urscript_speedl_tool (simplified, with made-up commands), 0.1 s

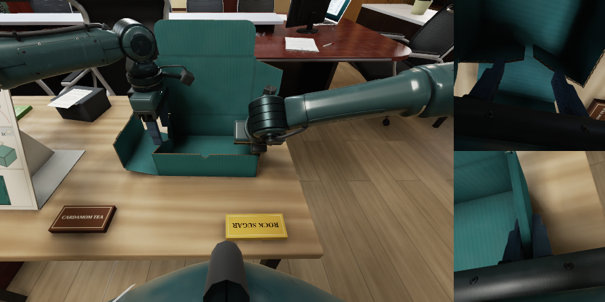R 73 353 406, 2 79 61, 100 -1 -2, 9. L -167 310 398, 0 100 1, -2 1 -100, 63. Base. Head 0 44. Camera 396, 0 69 72, 100 0 0

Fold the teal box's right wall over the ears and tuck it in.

right: speedl(in_tool([0.000, 0.000, 0.000, 0.00, 0.00, 0.00]), a=5)
right: rq_move(246)
left: speedl(in_tool([0.000, 0.000, 0.000, 0.00, 0.00, 0.00]), a=5)
left: rq_move(107)
set_base([0.000, 0.000, 0.00])
set_head([0.00, 0.00])
